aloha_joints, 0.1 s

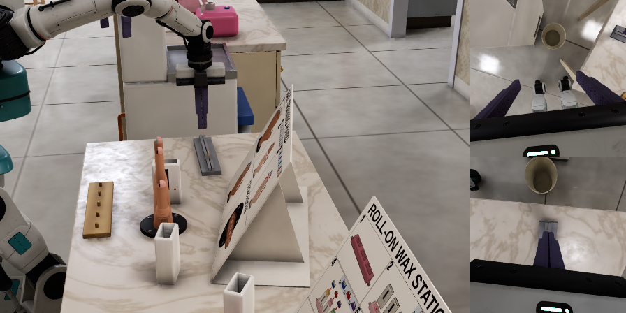R joints -62 139 36 85 -63 59 -31, 518 -333 65, 1 0 -100, 85 -53 1, 0. L joints 116 10 -94 81 115 -94 72, 441 -4 276, 0 0 -100, 0 -100 0, 128. Torso joints 346. Base. Camera -471 -1866 802, 53 74 -42, 81 -59 -1
[2.020, 0.168, -1.640, 1.414, 2.008, -1.647, 1.249, 1.00, -1.085, 2.431, 0.621, 1.485, -1.092, 1.028, -0.549, 0.00, 0.346, 0.000, 0.000, 0.000]

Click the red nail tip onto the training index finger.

[2.021, 0.167, -1.640, 1.415, 2.008, -1.647, 1.250, 1.00, -0.948, 2.393, 0.556, 1.547, -1.054, 1.083, -0.299, 0.00, 0.346, 0.000, 0.000, 0.000]
